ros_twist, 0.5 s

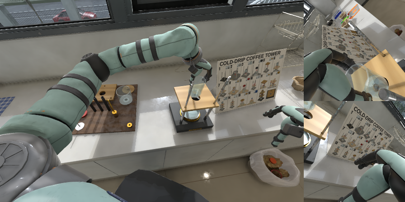R 399 -227 1053, 0 0 -100, 100 0 0, 81, tips 13 -10 103, 18 89 104, 3 90 105. L 537 1 1054, -1 0 -100, -65 76 1, 51, tips 12 -8 105, 18 -71 105, 4 -71 105. Base. Head 22 45. Camera 124 29 1384, 58 27 -77, 37 -93 -4

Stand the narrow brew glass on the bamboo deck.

right_twist: {linear: {x: 0.000, y: 0.000, z: 0.000}, angular: {x: 0.00, y: 0.00, z: 0.00}}
right_gripper: {position: 0.081}
right_thumb: {thumb_x: 0.000, thumb_y: 0.000, thumb_z: 0.000}
right_index: {index_x: 0.000, index_y: 0.000, index_z: 0.000}
right_middle: {middle_x: 0.000, middle_y: 0.000, middle_z: 0.000}
left_twist: {linear: {x: 0.008, y: -0.027, z: -0.002}, angular: {x: 0.00, y: 0.00, z: -0.04}}
left_gripper: {position: 0.036}
left_thumb: {thumb_x: 0.000, thumb_y: 0.000, thumb_z: 0.000}
left_index: {index_x: 0.000, index_y: 0.000, index_z: 0.000}
left_middle: {middle_x: 0.000, middle_y: 0.000, middle_z: 0.000}
cmd_vel: {linear: {x: 0.000, y: 0.000}, angular: {z: 0.000}}
head: {pan: 0.00, tilt: 0.00}
